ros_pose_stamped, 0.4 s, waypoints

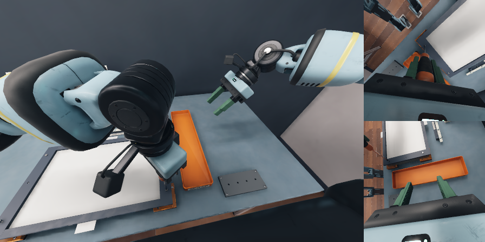R 516 -195 214, 1 64 -77, 100 0 1, 62. L 313 9 200, 1 0 -100, 82 58 1, 29. Base. Head -10 45. Camera 182 -15 491, 70 -13 -70, -18 -98 0
right_pose: {position: {x: 0.5162, y: -0.1954, z: 0.2142}, orientation: {x: -0.663, y: -0.666, z: -0.245, w: 0.239}}
right_gripper: {position: 0.0625}
left_pose: {position: {x: 0.3133, y: 0.0093, z: 0.2002}, orientation: {x: 0.460, y: 0.888, z: 0.002, w: 0.003}}
left_gripper: {position: 0.0291}
base: {forward: 0.0000, left: 0.0000, turn_left: 0.000}
head: {pan: -0.178, tilt: 0.780}

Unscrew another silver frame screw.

right_pose: {position: {x: 0.5160, y: -0.1952, z: 0.2150}, orientation: {x: -0.661, y: -0.666, z: -0.246, w: 0.242}}
left_pose: {position: {x: 0.3116, y: 0.0088, z: 0.1934}, orientation: {x: 0.680, y: 0.734, z: 0.001, w: 0.003}}
left_gripper: {position: 0.0000}
base: {forward: -0.0003, left: 0.0000, turn_left: -0.001}
